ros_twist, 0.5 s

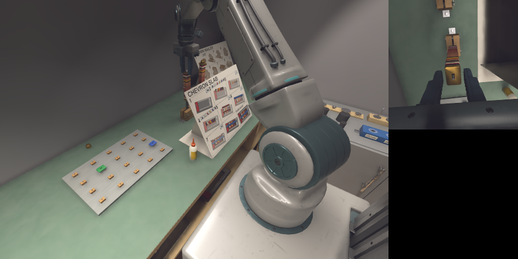R 597 -334 265, 0 -1 -100, -100 1 0, 31. Base. Camera 82 300 562, 46 -63 -62, -80 -60 1

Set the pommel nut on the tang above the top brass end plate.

twist: {linear: {x: 0.009, y: 0.019, z: 0.049}, angular: {x: 0.00, y: 0.00, z: 0.00}}
gripper: {position: 0.031}
cmd_vel: {linear: {x: 0.000, y: 0.000}, angular: {z: 0.000}}
